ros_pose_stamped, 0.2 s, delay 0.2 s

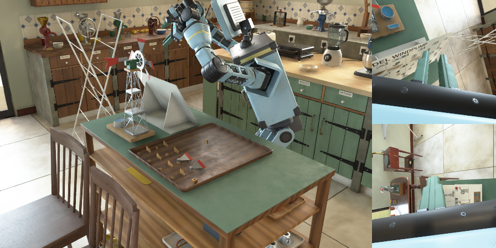R 593 -135 1370, 79 0 -61, -48 -63 -61, 0. L 551 208 1335, 65 -31 -69, 4 -90 44, 17. Base. Camera 386 2101 1692, 3 -92 -40, -100 -3 -1
right_pose: {position: {x: 0.5928, y: -0.1346, z: 1.3701}, orientation: {x: -0.811, y: 0.386, z: -0.397, w: 0.190}}
right_gripper: {position: 0.0000}
left_pose: {position: {x: 0.5507, y: 0.2078, z: 1.3350}, orientation: {x: 0.915, y: 0.094, z: 0.333, w: 0.205}}
left_gripper: {position: 0.0172}
base: {forward: 0.0000, left: 0.0000, turn_left: 0.000}

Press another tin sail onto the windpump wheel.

right_pose: {position: {x: 0.5934, y: -0.1350, z: 1.3698}, orientation: {x: -0.811, y: 0.386, z: -0.397, w: 0.190}}
left_pose: {position: {x: 0.5462, y: 0.2387, z: 1.3134}, orientation: {x: 0.928, y: 0.118, z: 0.297, w: 0.192}}
left_gripper: {position: 0.0312}
base: {forward: -0.0001, left: 0.0001, turn_left: 0.000}
